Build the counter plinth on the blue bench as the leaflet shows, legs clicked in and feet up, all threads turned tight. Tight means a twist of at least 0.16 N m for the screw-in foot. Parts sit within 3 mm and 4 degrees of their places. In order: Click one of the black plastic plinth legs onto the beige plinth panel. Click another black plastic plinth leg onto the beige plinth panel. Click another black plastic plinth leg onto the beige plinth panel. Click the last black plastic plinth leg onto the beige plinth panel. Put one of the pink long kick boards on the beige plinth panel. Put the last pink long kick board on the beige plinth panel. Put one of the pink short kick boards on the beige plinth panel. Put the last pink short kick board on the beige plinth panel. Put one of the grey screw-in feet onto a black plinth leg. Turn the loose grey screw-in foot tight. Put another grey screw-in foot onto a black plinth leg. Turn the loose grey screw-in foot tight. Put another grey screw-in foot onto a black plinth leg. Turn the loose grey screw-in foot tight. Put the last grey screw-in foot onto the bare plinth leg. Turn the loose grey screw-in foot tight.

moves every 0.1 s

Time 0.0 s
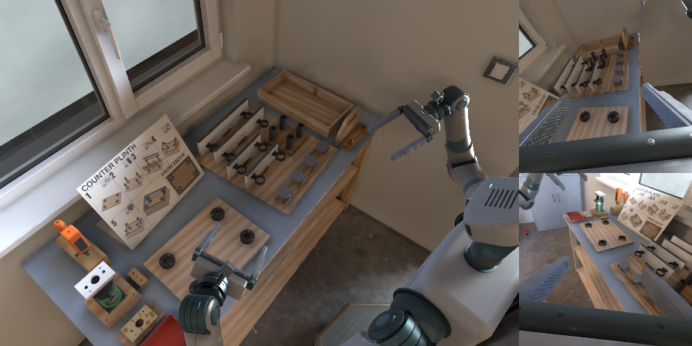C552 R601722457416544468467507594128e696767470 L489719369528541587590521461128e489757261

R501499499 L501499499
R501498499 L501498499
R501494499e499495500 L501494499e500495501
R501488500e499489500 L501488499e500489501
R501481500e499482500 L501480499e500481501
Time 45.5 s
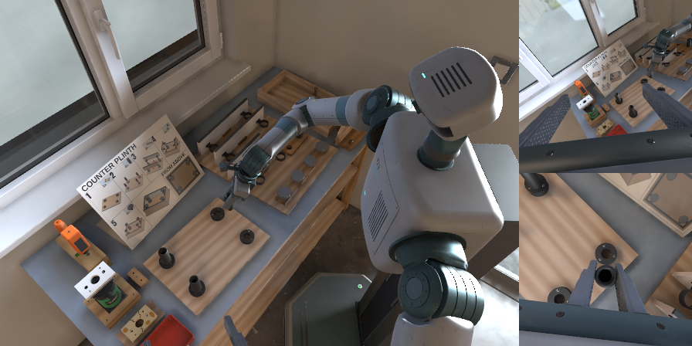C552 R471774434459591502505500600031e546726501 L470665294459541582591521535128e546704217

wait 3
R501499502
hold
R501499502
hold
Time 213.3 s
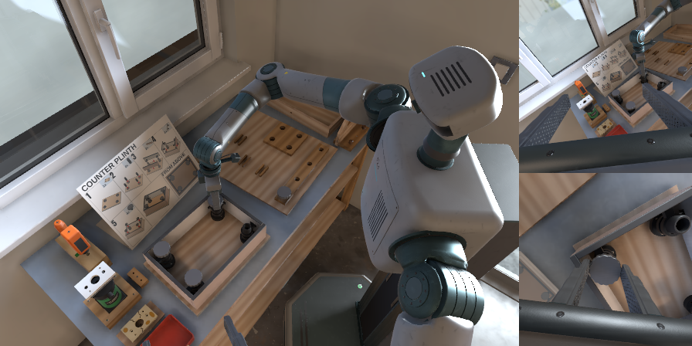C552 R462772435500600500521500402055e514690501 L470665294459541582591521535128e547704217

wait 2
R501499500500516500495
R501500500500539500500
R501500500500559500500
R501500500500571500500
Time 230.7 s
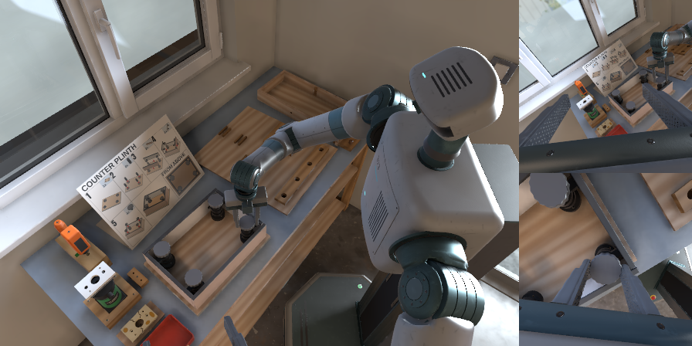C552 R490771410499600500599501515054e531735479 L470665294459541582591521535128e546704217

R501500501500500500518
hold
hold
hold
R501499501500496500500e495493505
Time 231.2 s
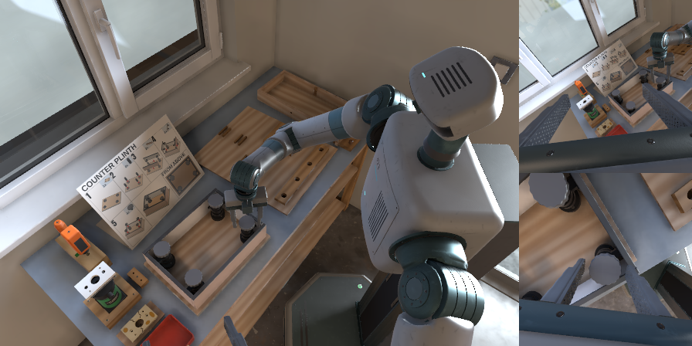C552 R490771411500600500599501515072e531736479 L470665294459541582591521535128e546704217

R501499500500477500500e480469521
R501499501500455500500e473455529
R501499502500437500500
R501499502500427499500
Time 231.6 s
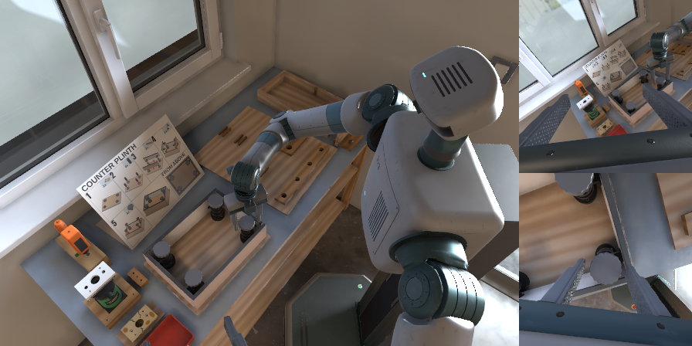C552 R490771410499600500592501540072e525726485 L470665294459541582591521535128e546703217

R501499501500422499500
R501499501500421500500
R501499501499421500500
R502499501499421500500
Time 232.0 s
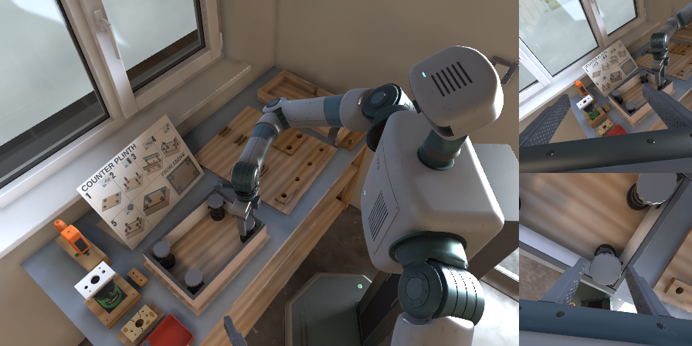C552 R490771410500600500522500597072e519716489 L470665294459541582591521535128e547704217

R501499501500420500500
R501499501500420500500
R501499501500420500500e485473506
R501499501500421500500
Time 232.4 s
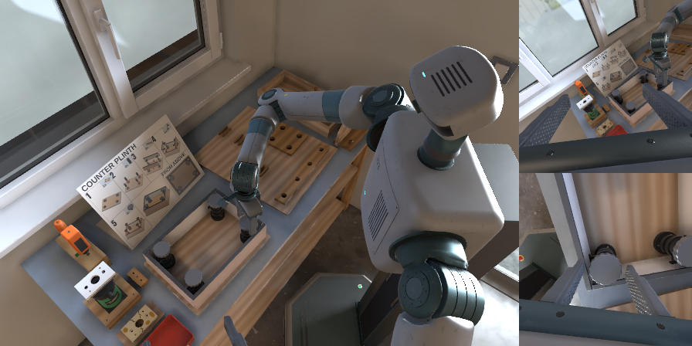C552 R490771410500600500441500581072e515708492 L470665294459541582591521535128e547704217

R501499501500421500500
R502498500500421500500
R502498500500420500500
R501499500500420500500
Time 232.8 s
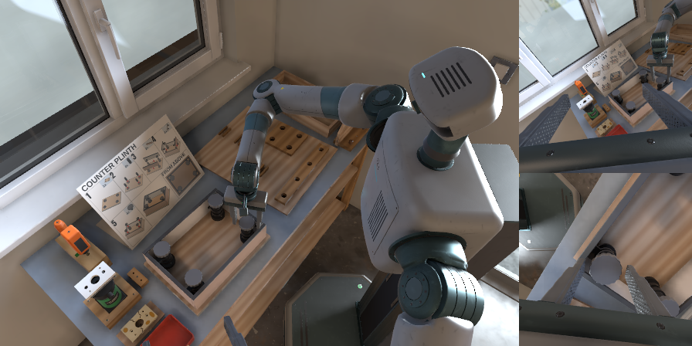C552 R490771410499600500402499519072e511701493 L470665294459541582591521535128e546704217

R501499501500420500500
R501499501500421499500e488475500
R501499501500421500500
R501499501500421500500
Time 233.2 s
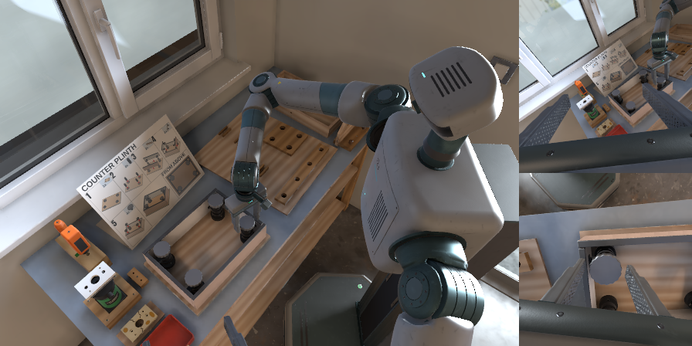C552 R491771410500600500421500438072e508694493 L470665294459541582591521535128e546703217

R502499501500420500500
R502499502501423500479
R502499501500442500500
R501499501500465500500
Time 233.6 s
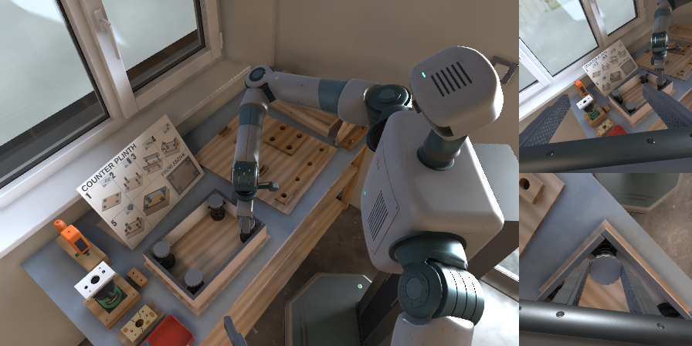C552 R491771410500600500501500400055e505687493 L470665294459541582591521535128e547704217

hold
R501499501500497500495
R501499501500520500500
R501500501500544500500e503509499
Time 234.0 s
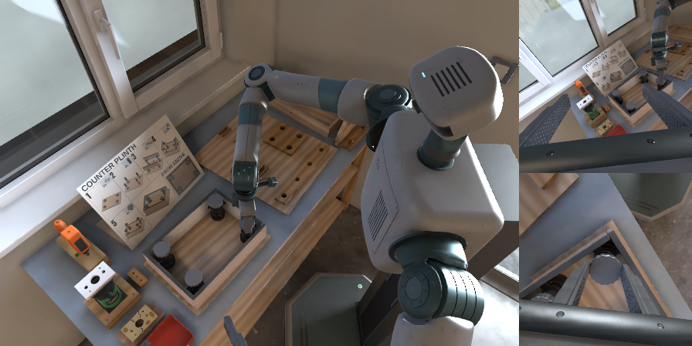C552 R491771410500600499510499401054e505687493 L470665294459541582591521535128e546704217

R501500501500565500500
R501500501500575500500
R501500501500578500500
R501500501500579500500
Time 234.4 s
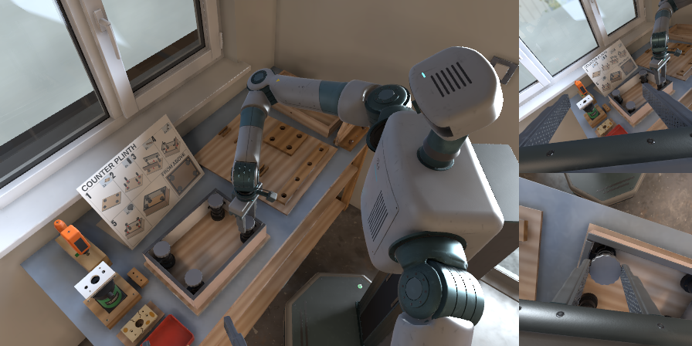C552 R491771410500600500451499413054e507692493 L470665294459541582591521535128e546704217

R501500501500580500500
R501500501500580500500
R501500501500580500500
R501500501499580500500e510521498
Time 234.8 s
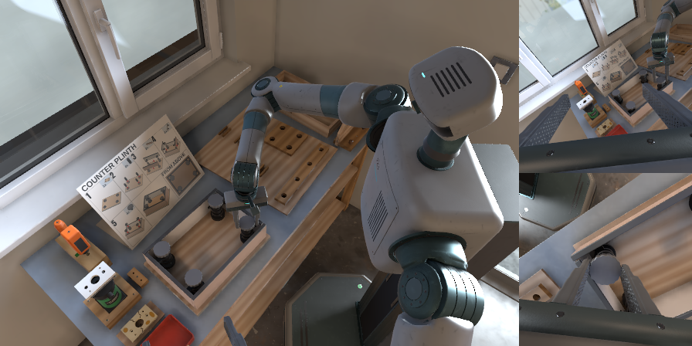C552 R490771410499600500400499491054e511700493 L470665294459541582591521535128e546704217

R501500501499580500500
R501500501499579500500
R501500501499579500500
R502500501500579499500
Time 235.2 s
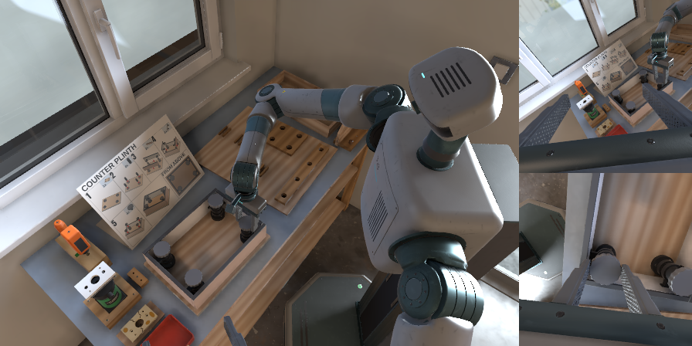C552 R490771410499600500428500569054e514707492 L470665294459541582591521535128e546704217

R502500501499580499500
R502500501499580500500
R502500501499580500500
R502500501499580500500e514524492
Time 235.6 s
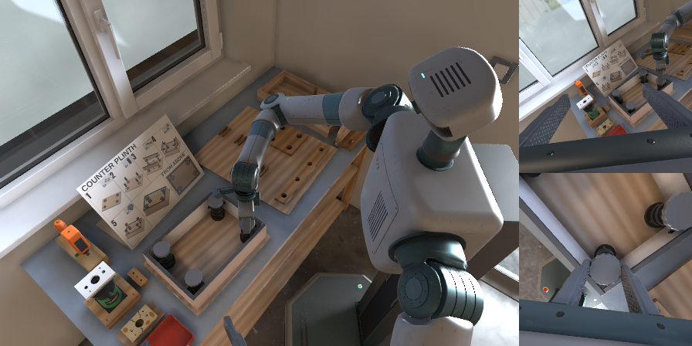C552 R490772411499600500505500600054e518715490 L470665294459541582591521535128e546704217

R502500501499580500500
R502500501499580500500
R502500501499580500500
R502500500499577500500
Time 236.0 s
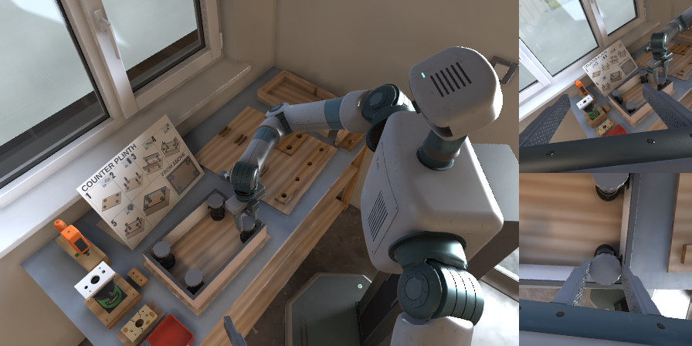C552 R490772411500600500579500561054e523723487 L470665294459541582591521535128e546704217

R502500500499558500500
R502500500499535500500
hold
hold
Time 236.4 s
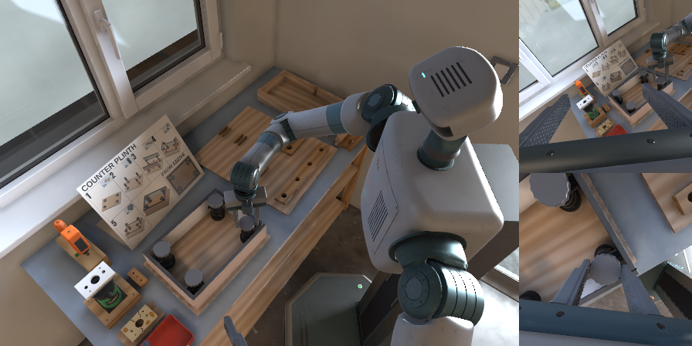C552 R490772411500600500599500515054e527729484 L470665294459541582591521535128e546704217

hold
hold
R501500500500499501518
hold
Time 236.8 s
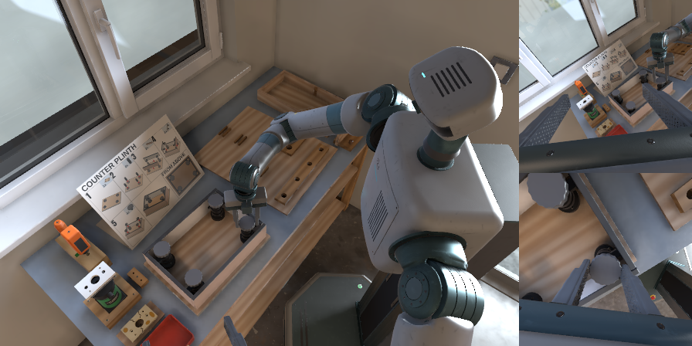C552 R490772411500600500599500514060e527729484 L470665294459541582591521535128e546704217

hold
R501499501
R501499501499498500500
R501499501500479500500
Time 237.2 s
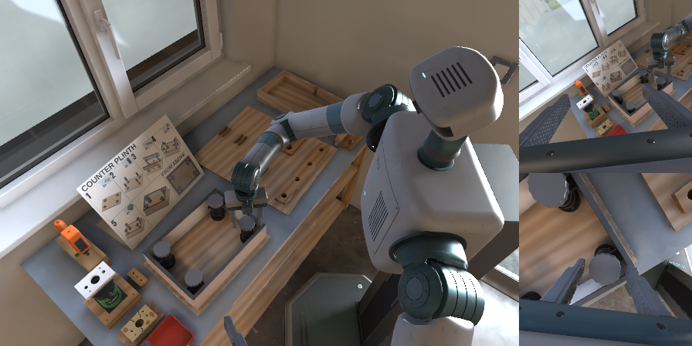C552 R491772411500600500599500515072e527729484 L470665294459541582591521535128e546704217

R501499501500455500500
R500499501500435500500
R500499501500425500500
R500499501500422500500
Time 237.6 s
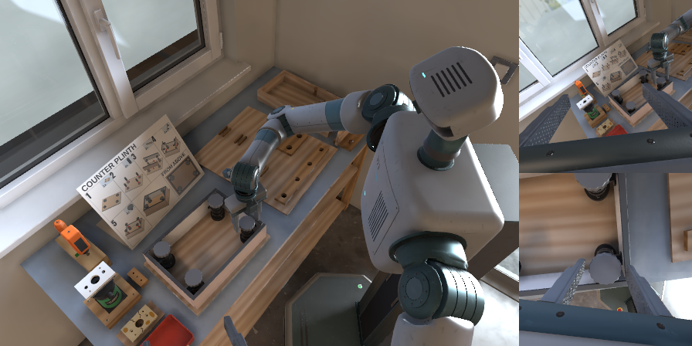C552 R490772410500600500576500565072e523723487 L470665294459541582591521535128e546704217

R501499501500421500500
R501499500500421500500
R502499501500421500500
R501499501500421500500
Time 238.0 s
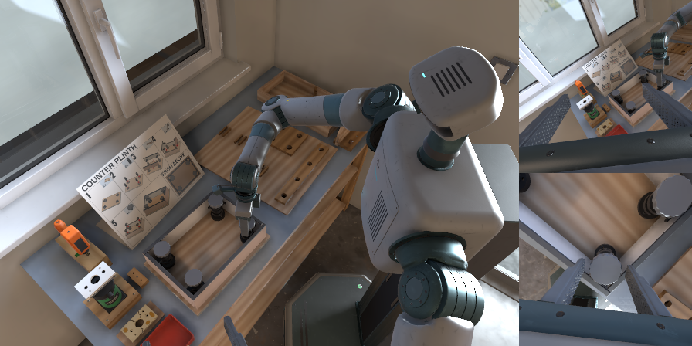C552 R490772410499600500501500600072e518714490 L470665294459541582591521535128e546704217

R501499501500420500500e485472507
R501499501500420500500
R501499501500420499500
R501499500500421499500
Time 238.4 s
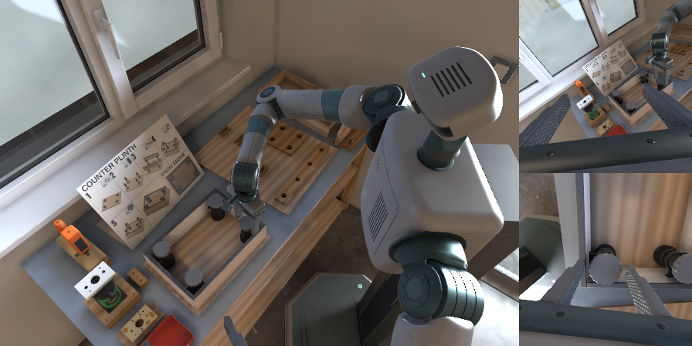C552 R490772410499600500433499574072e514706492 L470665294459541582591521535128e546704217

R501499500500421499500
R502499500500421500500
R502499501500420500500
R502499501500420500500e489475502
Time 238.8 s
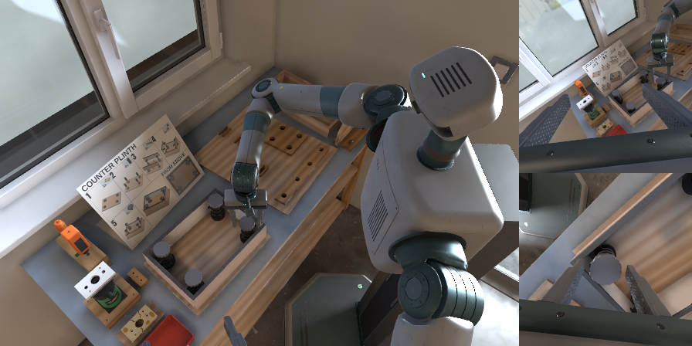C552 R490772410499600500401499487072e510699493 L470665294459541582591521535128e546704217

R501499501500420500500
R501499501500420500500
R501500501500421500500
R501499501500421500500
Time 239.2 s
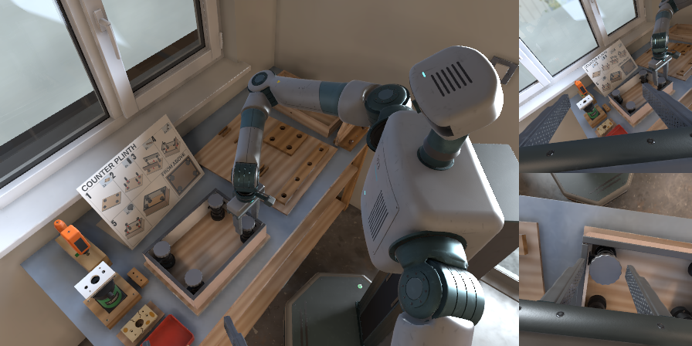C552 R490772410499600500445500416072e507692493 L470665294459541582591521535128e547703217

R501499501500423500479
R501499501500442500500
R501499501500465500500
hold
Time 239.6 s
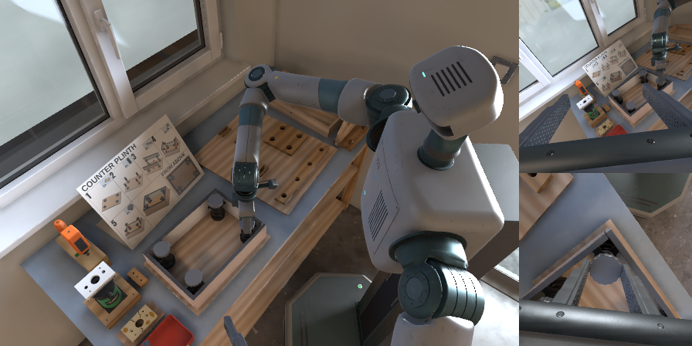C552 R490772410499600500510500401055e505687493 L470665294459541582591521535128e547703217

R501499501500498500500
R501500501500520500495e500503499
R501500501500544500500
R501500501500564500500
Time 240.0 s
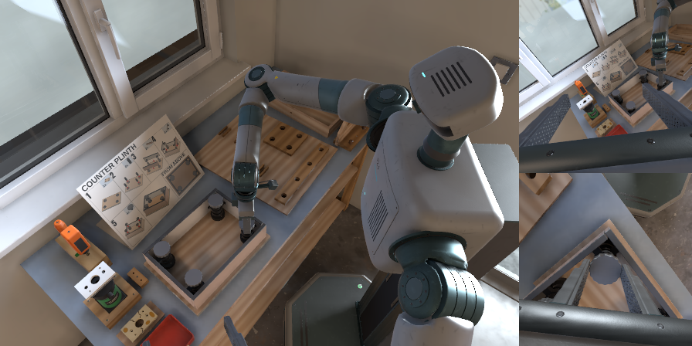C552 R490772410499600500498500400055e505687493 L470665294459541582591521535128e546704217

R501500501500575499500
R501500500500578499500
R501500500499579500500
R501500500500580500500
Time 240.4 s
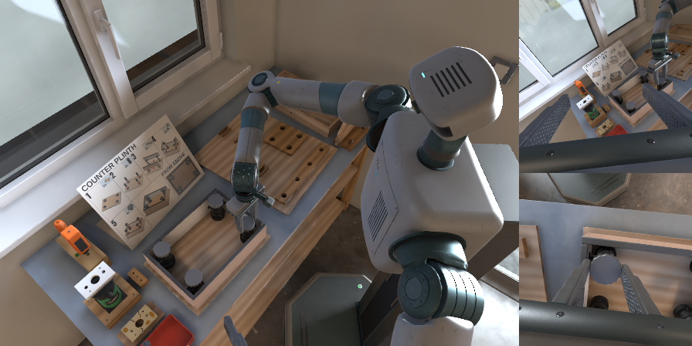C552 R490772410500600500426500433055e508694493 L470665294459541582591521535128e546704217

R501500500499580500500e510520499
R501500501499580500500
R501500501499580500500
R501500501499580500500
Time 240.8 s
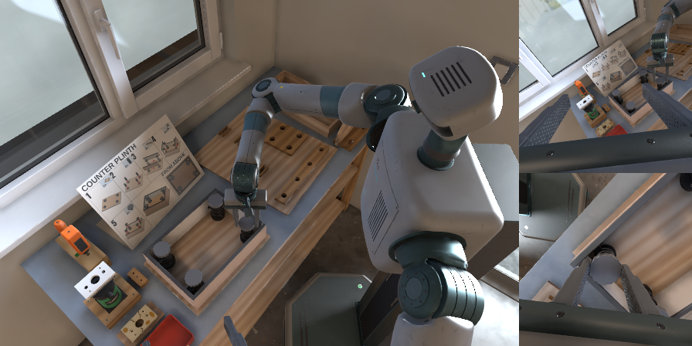C552 R490772410500600500401500512055e511701493 L470665294459541582591521535128e546703217

R501500501500580500500
R501500501500579500500
R501500501499579500500
R501500501499580500500
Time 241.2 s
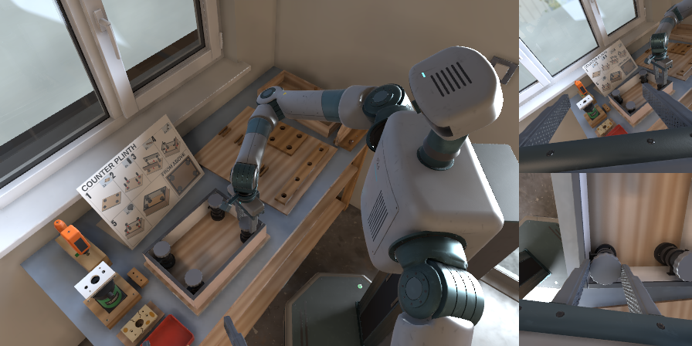C552 R490772410500600500444500583055e515709491 L470665294459541582591521535128e546704217

R501500501499580500500e513524494
R501500501499580500500
R501500501499580500500
R501500501499580500500
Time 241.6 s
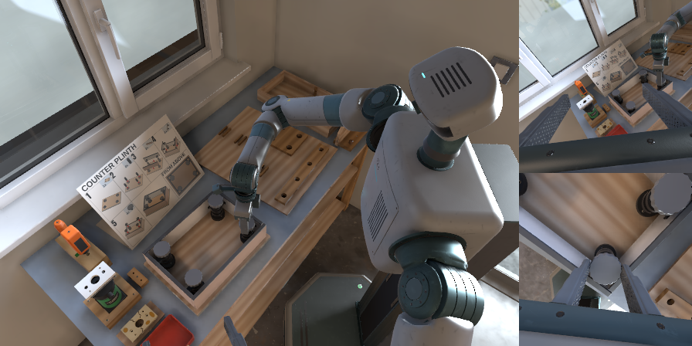C552 R490772410500600500526500597055e520717489 L470665294459541582591521535128e546704217

R501500501499580500500
R501500501500580500500
R501500501500577500500
R501500501500558501500
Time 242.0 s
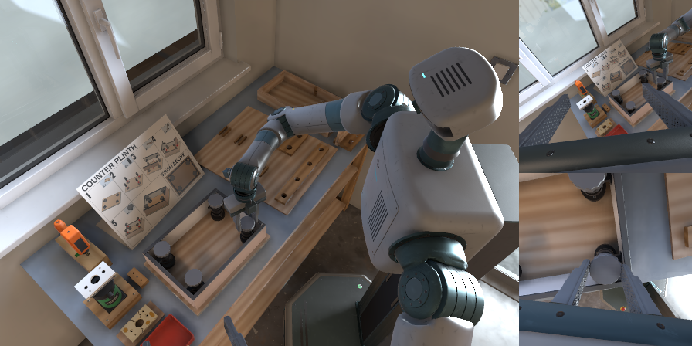C552 R490773411500600500590500544055e525726485 L470665294459541582591521535128e546704217

R501500501500535501500
hold
hold
hold
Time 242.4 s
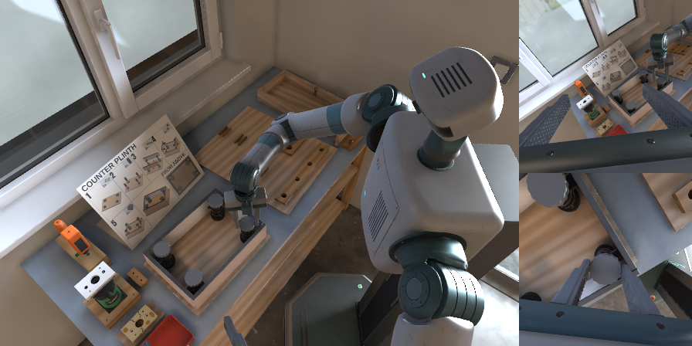C552 R490773411500600500599500515055e527729483 L470665294459541582591521535128e546704217

hold
R501500501500500501517
hold
hold
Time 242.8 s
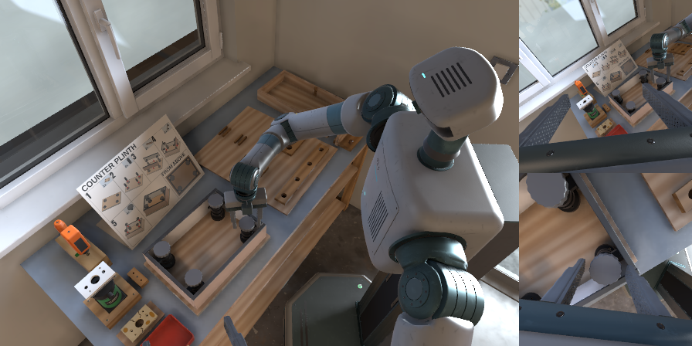C552 R490773411500600500599500514072e527729483 L470665294459541582591521535128e546704217

hold
R501499501500497500500
R501499500500478500500
R501499500500455500500
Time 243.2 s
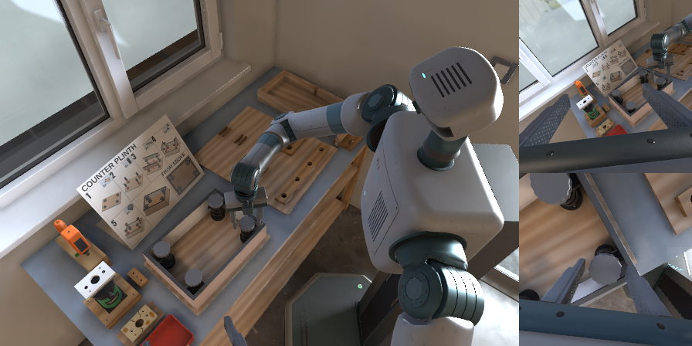C552 R490773410500600500597500524072e527729484 L470665294459541582591521535128e546704217

R501499501500436500500
R501499501500426500500
R501499501500423500500
R501499501500422500500
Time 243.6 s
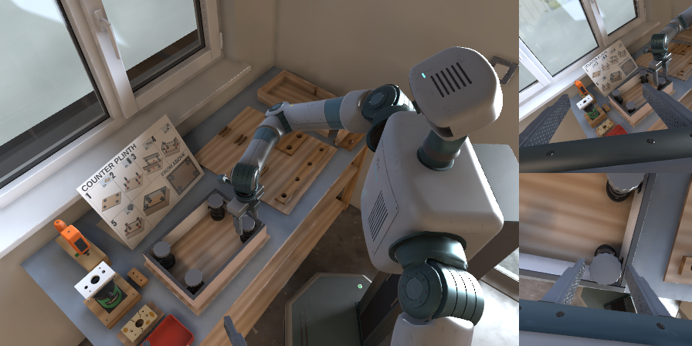C552 R490773410499600500552500585072e522721488 L470665294459541582591521535128e546704217

R501499500500421500500e483470511
R501499501500421500500
R501499501500421499500
R501499501500421499500
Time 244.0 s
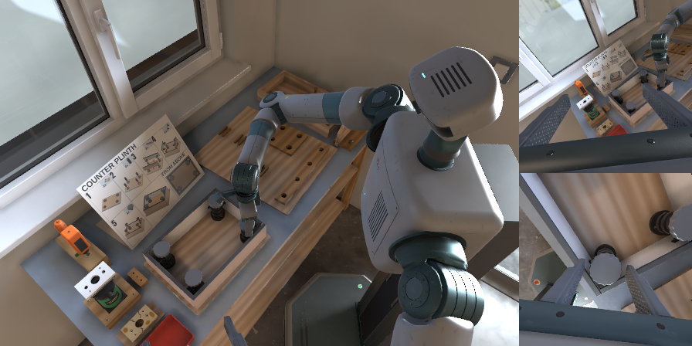C552 R490773410500600500471499596072e517712491 L470665294459541582591521535128e546704217

R501499501500421499500
R501499501500421500500
R501499501499421500500
R501499500499421500500
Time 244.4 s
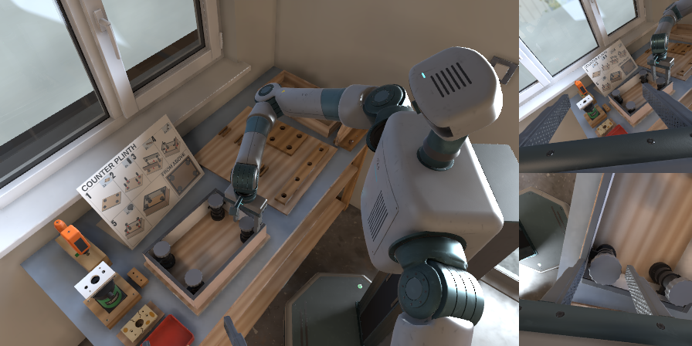C552 R490773410500600500409500541072e513705492 L470665294459541582591521535128e546704217

R502499500500421500500e488476502
R502500500500421500500
R501499501500421500500
R501499501500421500500
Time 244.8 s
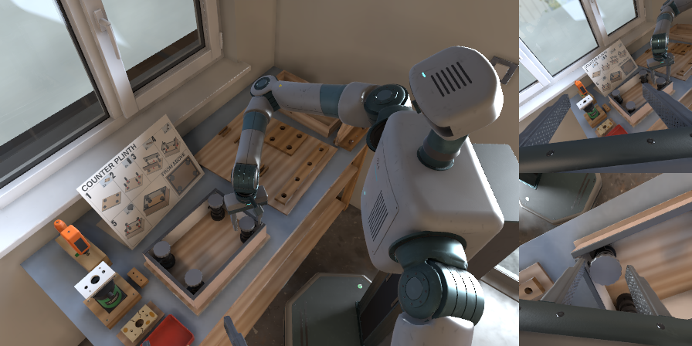C552 R490773410499600500409499458072e510698493 L470665294459541582591521535128e546704217

R501499501500421500500e488476499
R502499501500421500500
R501499501500421500500
R501499501500421500500
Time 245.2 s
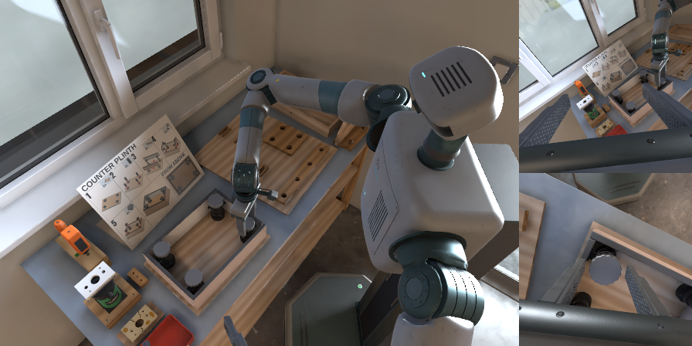C552 R490773410500600500471499404072e506690493 L470665294459541582591521535128e546704217

R501499501501421500500
R501499501501424500500
R501499501500442500500e491482496
hold
